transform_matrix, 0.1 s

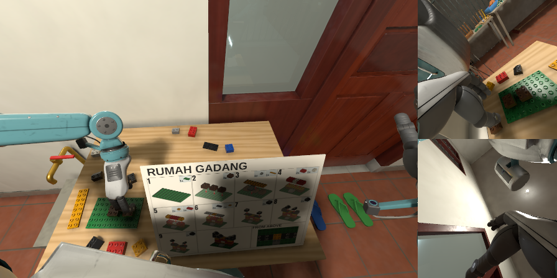R 377 -242 430, 90 21 38, -43 54 72, 96, tips 15 -12 123, 21 106 124, 4 106 125. L 284 276 97, 0 0 -100, 92 38 0, 46, tips 14 -16 124, 21 -77 125, 4 -77 125. Base. Head 10 52. Camera 154 13 584, 61 10 -78, 17 -99 0
right matrix: 0.052 -0.433 0.900 0.377 0.813 0.541 0.214 -0.242 -0.580 0.721 0.380 0.430; gripper: 0.096; thumb: 0.015 -0.012 0.123; index: 0.021 0.106 0.124; middle: 0.004 0.106 0.125
left matrix: -0.385 0.923 0.003 0.284 0.923 0.385 0.002 0.276 0.001 0.004 -1.000 0.097; gripper: 0.046; thumb: 0.014 -0.016 0.124; index: 0.021 -0.077 0.125; middle: 0.004 -0.077 0.125
base: 0.000 0.000 0.000
head: 0.166 0.899

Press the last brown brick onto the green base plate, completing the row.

right matrix: 0.051 -0.434 0.900 0.377 0.813 0.541 0.215 -0.242 -0.580 0.720 0.380 0.430
left matrix: -0.392 0.920 0.004 0.302 0.920 0.392 -0.001 0.242 -0.003 0.004 -1.000 0.095; thumb: 0.015 -0.016 0.124; middle: 0.004 -0.078 0.125
